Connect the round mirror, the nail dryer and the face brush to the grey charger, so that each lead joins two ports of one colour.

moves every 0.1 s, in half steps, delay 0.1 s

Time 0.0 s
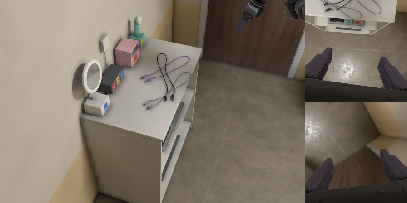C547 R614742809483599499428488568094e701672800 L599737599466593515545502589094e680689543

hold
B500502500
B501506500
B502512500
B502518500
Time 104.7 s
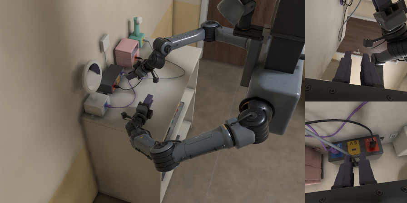C547 R463816597432569525465500406016e571765627 L493815557536500593500400500022e506770437

hold
hold
R496526505
R490552510e502514496
R488562511e502514496
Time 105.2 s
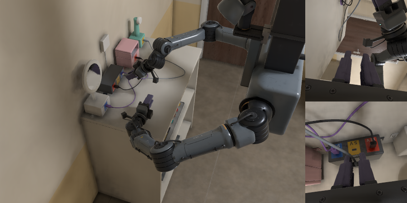C547 R463818598432569525465500406016e571766627 L493815557536500593500400500022e506770437

R487554512e502516496
R485538510e499512496
R486520508e495504493
R485508506
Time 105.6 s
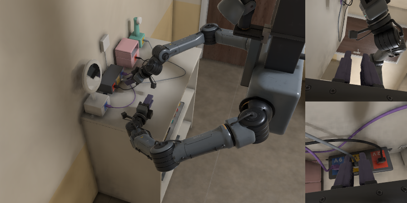C547 R460829601432569525465500406016e571769625 L493815557536500593500400500022e506770437

R485502506
hold
R498500501
hold
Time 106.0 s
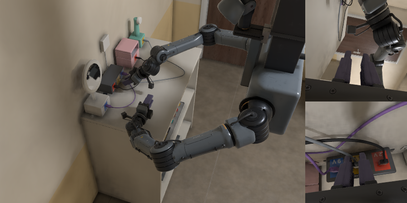C547 R457831602432569525465500406016e570769624 L493815557536500593500400500022e506770437

hold
R496500501
R492500503501500502500
R491498501
R492498503
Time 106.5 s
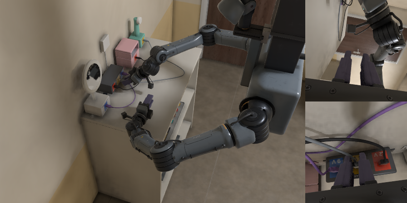C547 R456831602432569525465500406016e569769623 L493815557536500593500400500022e506770437

R492498503
R492496503
R488496504
R486494505
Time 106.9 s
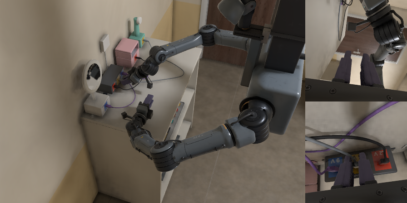C547 R455830602432569525465500406016e569769623 L493815557536500593500400500022e506770437

R485494506
R480492507
R480492507
R479492508
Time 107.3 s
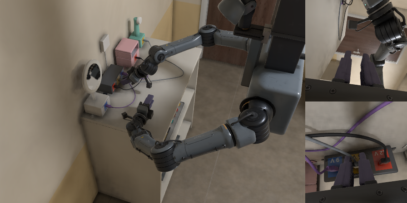C547 R454830603433569525465501406016e568768622 L493815557536500593500400500022e506770437

R482492506
hold
hold
R494496502
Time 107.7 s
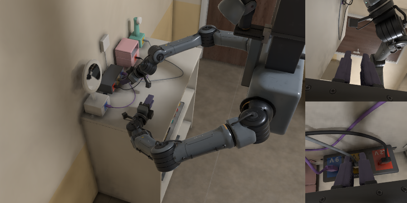C547 R454830603433569525465501406016e567768621 L494815557536500593500400500022e506770437

R503502498
R505502497
hold
hold
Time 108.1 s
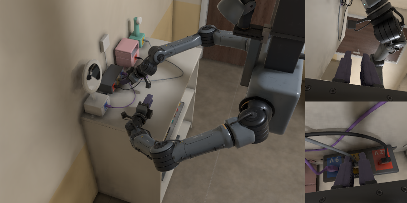C547 R453831603432568526465500406016e568769622 L492815557536500593501400500022e506770437

R502500499499500498511
R500500500
hold
R503496498
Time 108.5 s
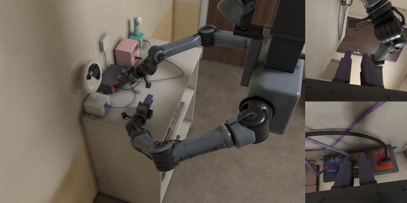C547 R454830603432569526465500406017e568769622 L493815557536500593500400500022e506770437

R523476491e510488517
R546456485500500500540e522484531 L500500500500500500540
R564446479500500500540e529488533 L500500500500500500540
R575446474500500500540e529490531 L500500500500500500540
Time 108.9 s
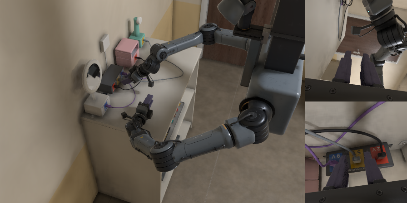C547 R459825601432569525465500406041e570767625 L493815557536500593500400500022e506770437

R573452475500500500539e526492526 L500500500500500500540
R564462479e518492519 L500500500500500500540
R538478488502500499500e507496507 L500500500500500500537
hold
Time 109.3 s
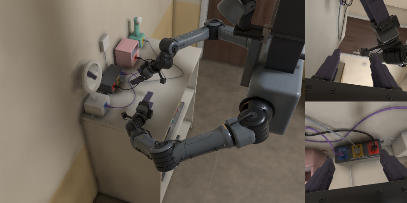C547 R474815596432569525465499406094e576765631 L493815557536500593500400500062e506770437

hold
hold
hold
hold
